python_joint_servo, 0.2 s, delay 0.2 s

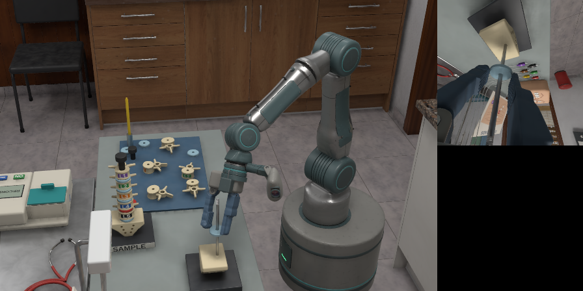R joints -32 -1 118 29 35 -39, 426 326 1024, 27 50 -82, -79 60 10, 40. Torso joints 34. Base. Camera 614 1538 2044, -12 -84 -53, -99 14 0
arm.servo_j([-0.554, -0.014, 2.065, 0.509, 0.610, -0.684])
arm.gripper.move(0.040)
torso.move(0.034)
base.move(0.000, 0.000, 0.000)

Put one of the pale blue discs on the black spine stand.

arm.servo_j([-0.555, 0.055, 2.160, 0.660, 0.472, -0.860])
arm.gripper.move(0.032)
